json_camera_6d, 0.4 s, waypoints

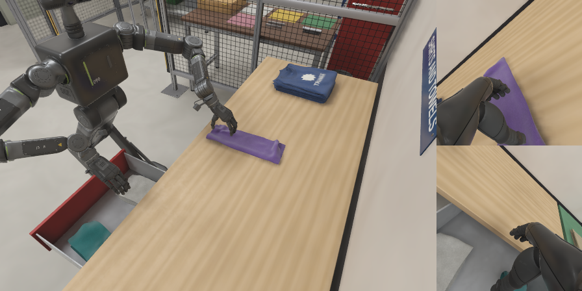R -418 150 1079, 0 70 72, 88 33 -33, 96, tips 15 -12 123, 21 106 124, 4 106 125, -13 107 122, -28 103 103. L 21 -76 1282, -1 69 72, -90 -32 30, 85, tips 15 3 124, 21 -97 125, 4 -97 125, -12 -98 122, -27 -96 106. Base. Camera 1761, 0 -69 -72
{"right": {"position": [-0.418, 0.150, 1.079], "rotation": [0.467, -0.636, 0.614, 0.884, 0.335, -0.326], "gripper": 0.096, "thumb": [0.015, -0.012, 0.123], "index": [0.021, 0.106, 0.124], "middle": [0.004, 0.106, 0.125], "ring": [-0.013, 0.107, 0.122], "little": [-0.028, 0.103, 0.103]}, "left": {"position": [0.021, -0.076, 1.282], "rotation": [-0.438, 0.648, -0.624, -0.899, -0.323, 0.296], "gripper": 0.085, "thumb": [0.015, 0.003, 0.124], "index": [0.021, -0.097, 0.125], "middle": [0.004, -0.097, 0.125], "ring": [-0.012, -0.098, 0.122], "little": [-0.027, -0.096, 0.106]}, "base": [0.000, 0.000, 0.000]}

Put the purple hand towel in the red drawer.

{"right": {"position": [-0.418, 0.150, 1.079], "rotation": [0.467, -0.636, 0.614, 0.884, 0.335, -0.326], "gripper": 0.096, "thumb": [0.015, -0.012, 0.123], "index": [0.021, 0.107, 0.124], "middle": [0.004, 0.106, 0.125], "ring": [-0.013, 0.107, 0.122], "little": [-0.028, 0.104, 0.102]}, "left": {"position": [0.098, -0.068, 1.304], "rotation": [-0.427, 0.650, -0.629, -0.904, -0.300, 0.304], "gripper": 0.085, "thumb": [0.015, 0.003, 0.124], "index": [0.021, -0.097, 0.125], "middle": [0.004, -0.097, 0.125], "ring": [-0.012, -0.098, 0.122], "little": [-0.028, -0.099, 0.105]}, "base": [0.000, 0.000, 0.000]}
